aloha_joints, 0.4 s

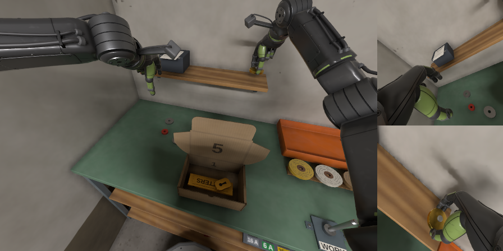R joints 97 29 -62 47 56 -84 24, 690 -314 350, -1 0 -100, 98 -21 -1, 50, tips 15 14 124, 24 78 125, 6 79 125, -10 41 58, -21 41 52. L joints 125 34 -106 106 66 -66 76, 557 87 369, 30 -2 -95, -95 9 -30, 75, tips 15 -2 124, 24 -91 125, 6 -92 125, -10 -40 66, -21 -39 60. Torso joints 471. Base. Camera 107 -5 594, 72 -3 -69, -5 -100 0
[2.185, 0.590, -1.854, 1.855, 1.154, -1.148, 1.320, 0.78, 0.015, -0.002, 0.124, 0.024, -0.091, 0.125, 0.006, -0.092, 0.125, -0.010, -0.040, 0.066, -0.021, -0.039, 0.060, 1.687, 0.507, -1.075, 0.828, 0.971, -1.464, 0.424, 0.52, 0.015, 0.014, 0.124, 0.024, 0.078, 0.125, 0.006, 0.079, 0.125, -0.010, 0.041, 0.058, -0.021, 0.041, 0.052, 0.471, 0.000, 0.000, 0.000]

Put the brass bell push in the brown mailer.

[2.185, 0.590, -1.854, 1.856, 1.154, -1.148, 1.321, 0.78, 0.015, -0.001, 0.124, 0.024, -0.092, 0.125, 0.006, -0.092, 0.125, -0.010, -0.040, 0.066, -0.021, -0.039, 0.060, 1.689, 0.506, -1.075, 0.832, 0.971, -1.468, 0.427, 0.36, 0.016, 0.028, 0.122, 0.023, 0.070, 0.124, 0.006, 0.071, 0.124, -0.011, 0.042, 0.057, -0.021, 0.041, 0.052, 0.471, 0.000, 0.000, 0.001]
